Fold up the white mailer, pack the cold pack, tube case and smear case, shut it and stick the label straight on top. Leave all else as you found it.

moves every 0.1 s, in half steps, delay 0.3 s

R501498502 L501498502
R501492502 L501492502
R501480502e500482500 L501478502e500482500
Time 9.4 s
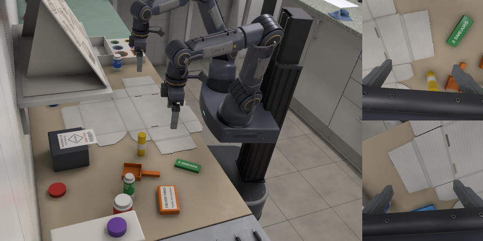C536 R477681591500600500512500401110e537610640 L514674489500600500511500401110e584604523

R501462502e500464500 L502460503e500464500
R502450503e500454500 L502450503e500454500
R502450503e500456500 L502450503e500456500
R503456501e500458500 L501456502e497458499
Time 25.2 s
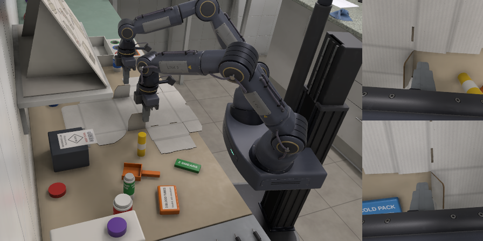C536 R466693577500600499539499408000e540609587 L496693503499600500539500408000e561603464

R519546612 L594546432
R514552587 L572552450
R511544545 L540544473e502502484
R509528511 L517530496
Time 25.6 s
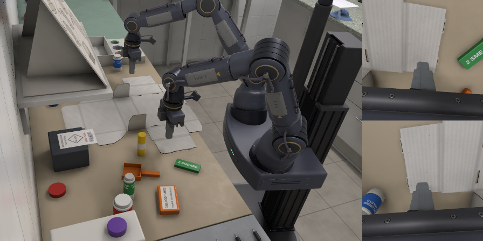C536 R470698604500600500539500408000e542610599 L519699487499600500539500408000e577596453

R510512486 L503514508
R512502478 L498504511
R509490482
R506482491
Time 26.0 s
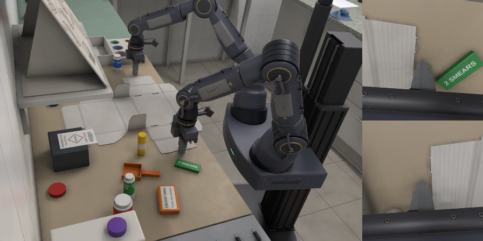C536 R472706612500600500539500408000e541612601 L526707482500600500539500408000e576596452

R505472489
R506460484
R510448472
R516446458
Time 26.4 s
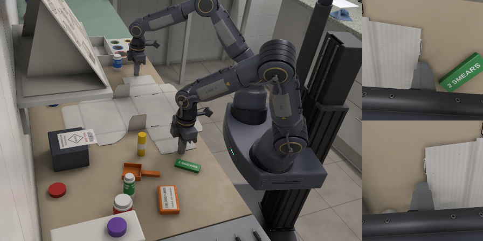C536 R473705610500600500539501408000e543610600 L526707483500600499539499408000e576597452

R524456438
R530474427
R535494416491500494500
R535516416483500492500
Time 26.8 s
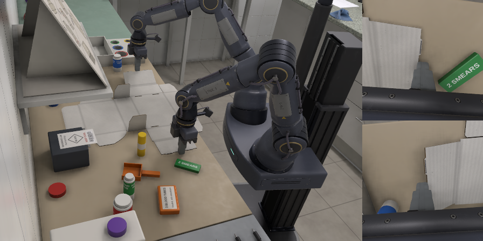C536 R475696607499600501538501408000e547606599 L526707483500600499539499408000e576597452

R528522433480500492500 L499498506
R526532442477498491500
R520540458483500492500
R514542471489500495500
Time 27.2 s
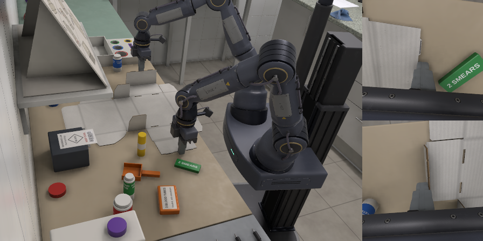C536 R481693590502600494538494408000e551602596 L526707483500600499539499408000e576597452

R508540483 L499500506
R506538491 L498498511
R505524497 L497492509
R503510498 L498484508
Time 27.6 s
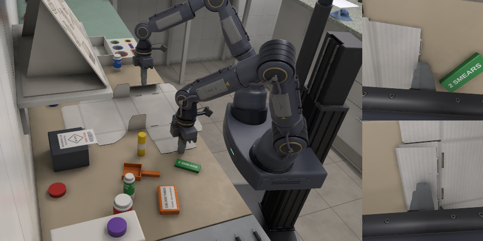C536 R484702583507599484538483409000e548605596 L525707483500600500539500408000e576597453

L497470509
R503504498 L496460515
L489450527
L483446540
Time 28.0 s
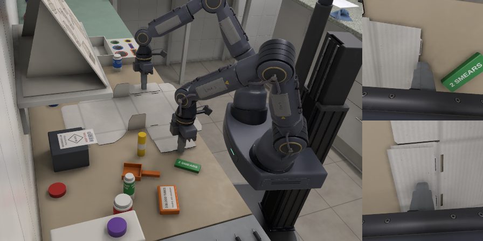C536 R484705582506599485538483409000e547605596 L525705485501600499539499408000e576596453

L475454560
L471470572
L468492579509500503500
L472508577516500506500
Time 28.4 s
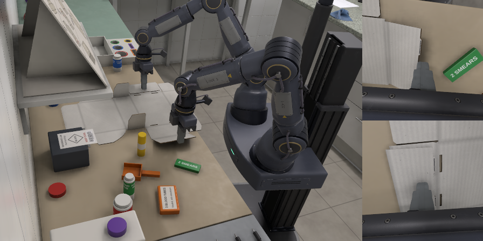C536 R484705582506599485538484409000e547605596 L523695489501600499539499408000e578595455

R504506495497500499500 L473530568521500510500
L477534556521500510500
L484540542517500508500
L490544528511502505500
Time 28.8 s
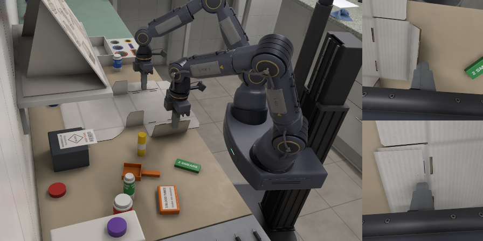C536 R484705582506599485538484409000e547605596 L517694504498600505539506408000e571597460

L496544515
R503498498 L499536503501500502500
R500472507500500500500 L505492489
R494442521504500502500 L512450475494500499500
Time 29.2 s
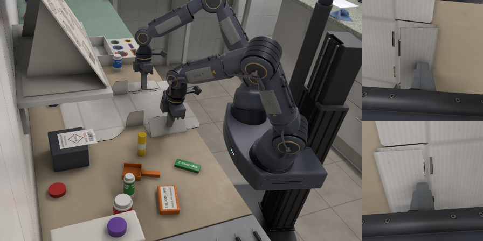C536 R484705582506599484538483409000e547605596 L513702513493599515538517409000e565600461

R482430545516500506500 L521434452484500494500
R479442567526500509500 L534442439476500489500
R502468575523500509500 L557468448477500491500e540482488
R537490574513500506500 L578490472484500494500
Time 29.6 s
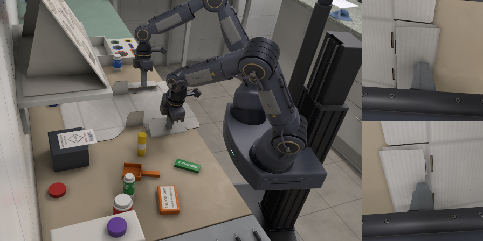C536 R483698585505599486538485409000e550603596 L514698510494599513538515409000e570597460

R567510561507500503500 L590510502
R582524544 L589524525
R580532526 L577532535
R568532515 L557530534
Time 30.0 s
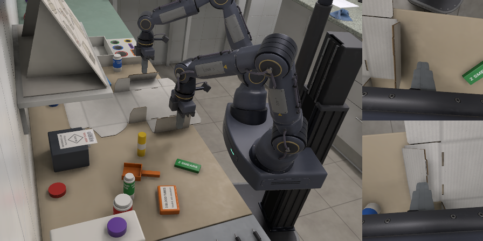C536 R486693600500600500539499408000e558599599 L527693501499600500539500408000e579593458

R539520505 L533520521
R516506502
hold
hold
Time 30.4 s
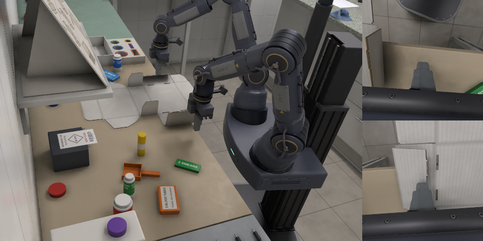C536 R501699605500600500539500408000e566596601 L541699508499600499539500408000e581592461

hold
R500500500 L491472511500504500500
R498502501 L479444523500506500500
L468426538500508500500
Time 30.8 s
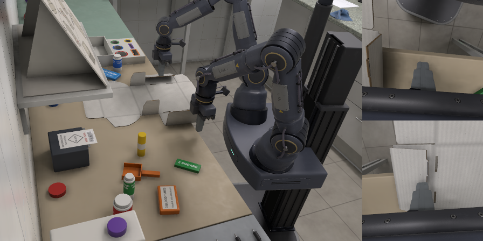C536 R502699605500600500539500408000e566596601 L542700508500600500539500408000e581592461

L458428549500508500500
R502500499 L448452566500506500500
L437480578
L433498583
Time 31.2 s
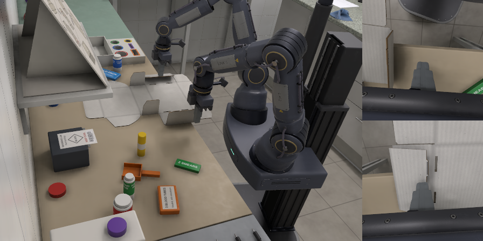C536 R501700605500600500539500408000e565596601 L536688514500600500535500406000e580592463

R502500499498502501500 L435508579
R501508502492508498500 L448536566
R498518504487512494500 L462568547
R494524506483510492500 L477590527
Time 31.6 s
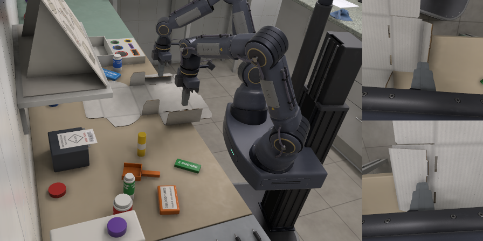C536 R501700605500600500538500408000e565596602 L523684530500600499533499406000e567598476

R494524506484504494500 L488590515
R498518504489500498500 L496570505
R498512497 L498542497
R491506482 L495520482e487510487
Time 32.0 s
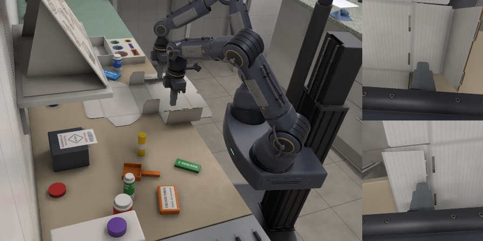C536 R500704606504599490532489406000e560599604 L515699539500600499533499406000e557606485

R481504465500498500500 L489506466500498500500
R473504448500496500500 L480506448500496500500
R467504440500496500500 L476506442500496500500
R466504434500496500500 L474506436500496500500
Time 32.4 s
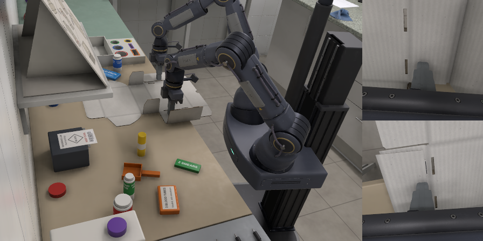C536 R499705605504599487532486406000e558601604 L514706538500600500533500406000e555608484

R464504432500496500500 L474506436500496500500
R466504434500494500500 L475506437498496501500
R467504436 L476506439498496501500
R473504441498496501500 L479504444498496501500
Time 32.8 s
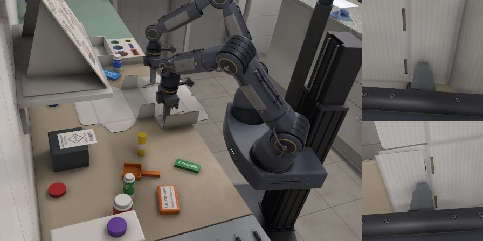C536 R491705594505599487535486407000e552602599 L509706527500600500536500407000e554607477

R478504450 L482504452500496500500
R489504469 L491504468
R497504485499498498500
hold
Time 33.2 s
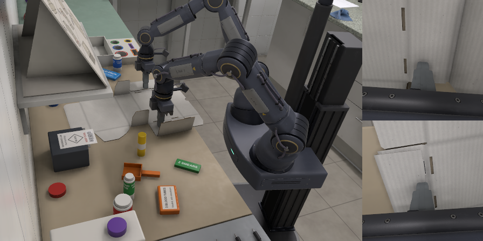C536 R485705582505599487537487408000e547605595 L504706517500600500538500408000e555607471

hold
R508504490500502500500 L499504488497502499500
R514504486500506500500 L499504481497506499500
R518504483500506500500 L499504477500508500500
